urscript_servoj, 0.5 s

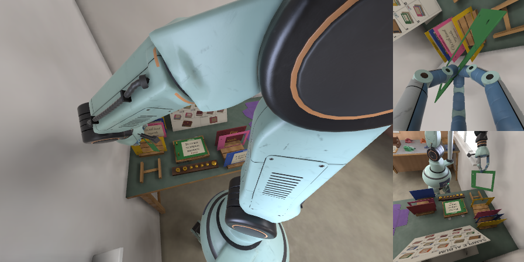R joints -30 -3 123 -49 46 -29, 425 99 329, 51 -28 -81, 6 96 -29, 0, tips 0 -9 146, 6 4 146, -6 4 146. Torso joints 302. Base. Head -43 50. Camera 27 157 731, 47 -45 -76, -69 -73 0
servoj([-0.5262, -0.0528, 2.1499, -0.8557, 0.7950, -0.5020])
rq_move(255)
set_thumb([0.000, -0.009, 0.146])
set_index([0.006, 0.004, 0.146])
set_middle([-0.006, 0.004, 0.146])
set_torso([0.302])
set_base([0.000, 0.000, 0.0000])
set_head([-0.7571, 0.8652])

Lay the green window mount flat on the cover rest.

servoj([-0.7322, 0.3073, 2.3792, -1.6640, 0.8608, -0.2146])
rq_move(254)
set_thumb([0.000, 0.003, 0.140])
set_index([-0.009, -0.005, 0.136])
set_middle([0.010, -0.005, 0.136])
set_head([-0.7549, 0.8648])
